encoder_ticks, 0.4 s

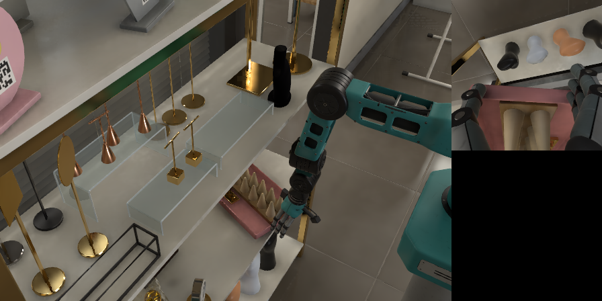R joints -4 81 100 3 -9 -75, 478 17 24, 15 -4 -99, 19 98 -1, 100, tips 0 -58 122, 19 56 123, 0 56 123, -19 57 123. Camera 121 938 1196, 40 -62 -67, -84 -54 0
2003,2969,3181,2079,1944,1197,100,0,-58,122,19,56,123,0,56,123,-19,57,123

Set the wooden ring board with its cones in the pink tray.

2006,2971,3146,2078,1976,1191,100,0,-58,122,19,56,123,0,56,123,-19,57,122
